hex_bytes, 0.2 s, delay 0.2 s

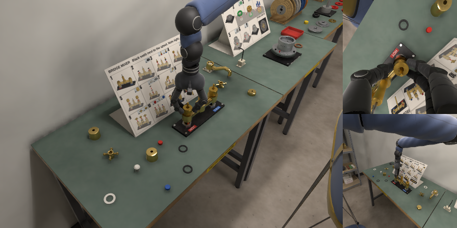R 66 733 813, 0 100 0, -99 0 13, 31, tips 0 -27 177, 15 26 178, -15 27 178. Camera 844, 0 69 73, 100 0 0

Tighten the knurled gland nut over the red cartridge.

7F88097FA7EC7F339FBDF80080080080080D80080080C800
